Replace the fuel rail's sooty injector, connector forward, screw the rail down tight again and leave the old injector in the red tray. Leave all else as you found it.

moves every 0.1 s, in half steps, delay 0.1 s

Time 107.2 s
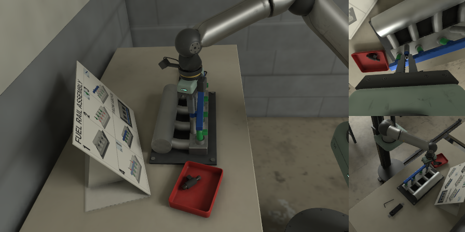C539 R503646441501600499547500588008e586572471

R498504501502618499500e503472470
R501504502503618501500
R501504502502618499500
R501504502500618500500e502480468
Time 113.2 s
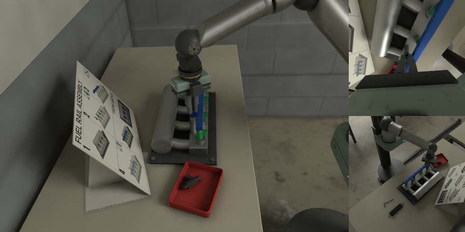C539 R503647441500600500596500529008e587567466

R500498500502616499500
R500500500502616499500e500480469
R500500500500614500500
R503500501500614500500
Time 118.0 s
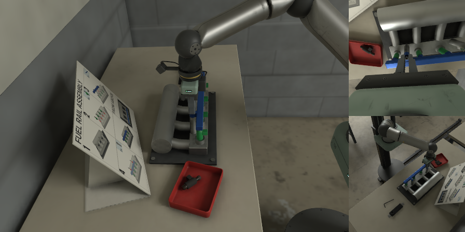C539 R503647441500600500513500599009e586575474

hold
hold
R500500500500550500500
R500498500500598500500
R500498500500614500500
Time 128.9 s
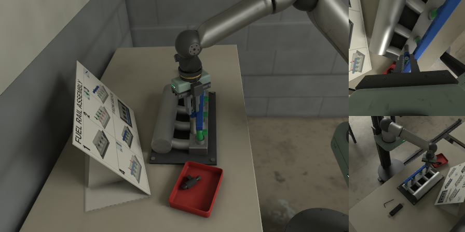C539 R503647441500600499583500556016e587568467

R501502497501384502500e495532530
R500502500500394500484
R499502503500434500500
hold
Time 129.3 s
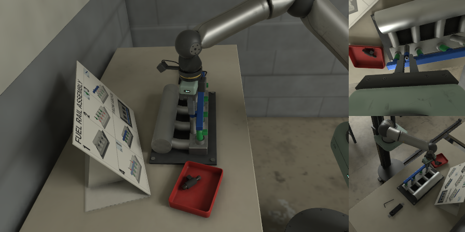C539 R503647441500600500517500599009e586575473

hold
hold
hold
R500502500500550500500
R500500500500600500500
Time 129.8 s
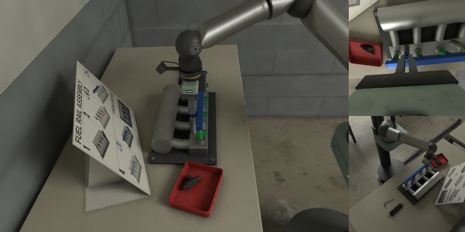C539 R503647441500600500528500596009e586574473

R500500500499614498500e503472474
R500502500499616498500
R500502500502616499500
R500502500502616499500e502474468
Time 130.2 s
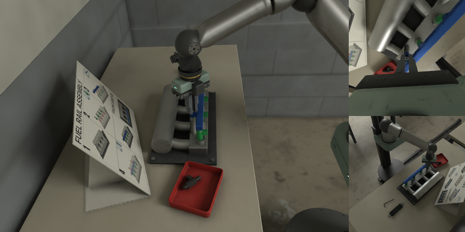C539 R503647441500600499587500549009e587569468

R500502500500616500500
R500502500500614500500
R500502500501614497500
R502502499501616497500e498482470
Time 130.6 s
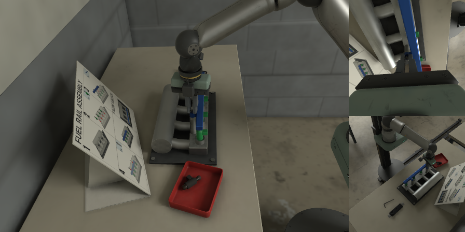C539 R503647441500600499588500453009e587562458

R502502499500616500500
R502502499500616500500
R502502499501616497500
R502502499499616498500
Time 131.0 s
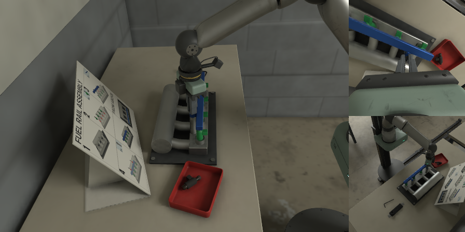C539 R503647441500600500519500402009e587558451

R502502499500614500500e500490473
R502502499499614498500
R502500499499614498500
R502500499502616499500
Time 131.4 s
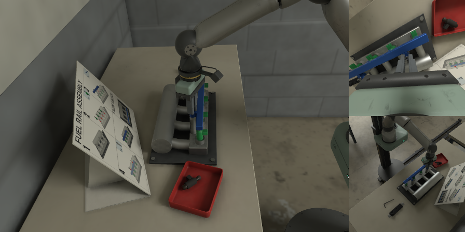C539 R503647441500600499445499417009e587556446

R502500499500616500500
R502500499499614498500e496494475
R502500499499614498500
R501500497500616500500
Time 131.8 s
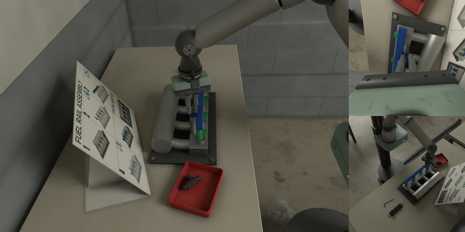C539 R503647441500600499400500490009e587554439

R501500497502616499500
R500500500501616497500e495498478
R502500499500616500500
R503500501500608500500
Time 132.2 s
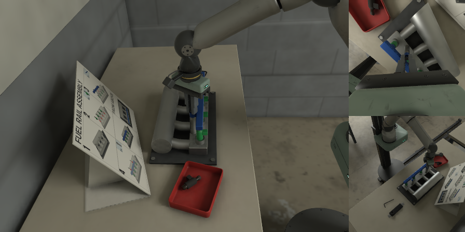C539 R503647441500600500430501571009e586553433

R502500499500566500500
R499500498500524500500
hold
hold
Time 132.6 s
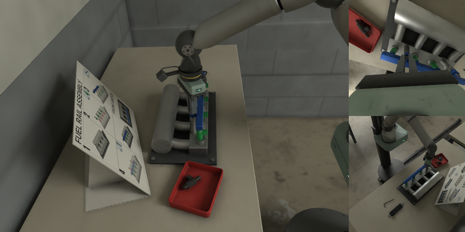C539 R503647441500600500465500594009e585553430

R500500500500498500510
R500500500500498500509
hold
hold
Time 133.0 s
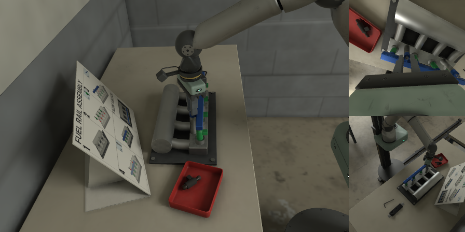C539 R503647441500600500464500593018e585553430

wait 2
R500492500500492500500
R501482502500480500500
R501472506500456500500
R501466511500430500500
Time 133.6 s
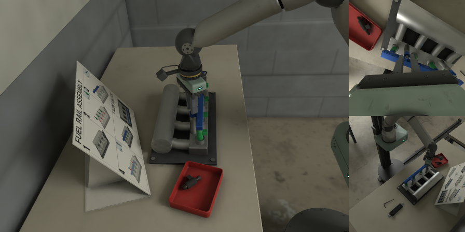C539 R503645441500600500457500590018e586552430

R501466515500412500500
R501470520500400500500
R502476526500396500500e511502535
R504480530500394500500e510504538
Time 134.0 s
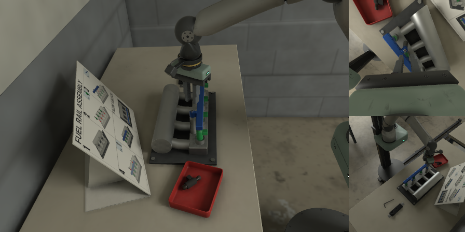C539 R503638444500600500411500546018e589551434

R504484534500394500500e508504534
R504486534500394500500e506504533
R504488534500394500500e506506535
R503490537500394500500e506508535
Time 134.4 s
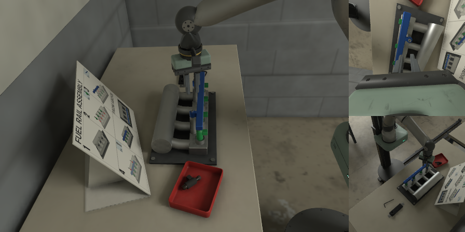C539 R504634451500600500405500467018e591552442

R503492537500396500500e505510536
R505494536500396500500e505510536
R505494536500394500500e506510535
R503498537500394500500e506512538
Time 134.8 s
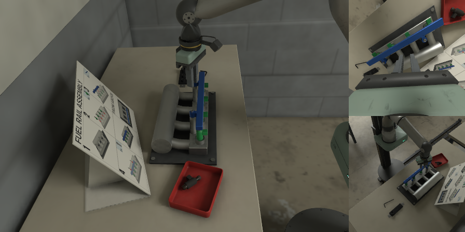C539 R505632459500600500459500409018e593554450

R503500537500394500500e506514538
R506500538500394500500e506516538
R505502536500396500500e506518539
R503504537500396500500e506520539
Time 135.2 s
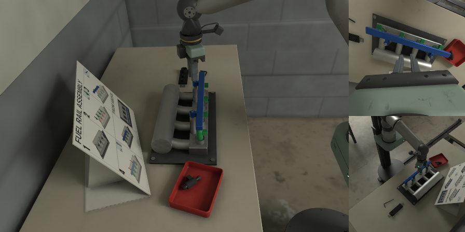C539 R506631468500600499538499408018e594557458

R503506537500394500500e506520538
R503508537500394500500e506524539
R504510534500394500500e506524539
R504514534500396500500e508526538
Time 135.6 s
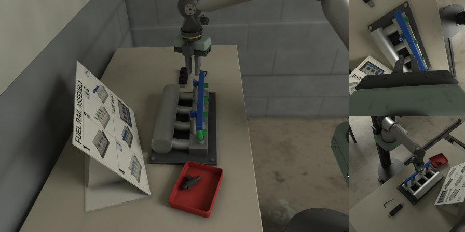C539 R506633476501600500593499464018e595562467

R503518532501396502500e507528537
R503522528500396500500e507530537
R503526523500398500500
R500530518500406500500
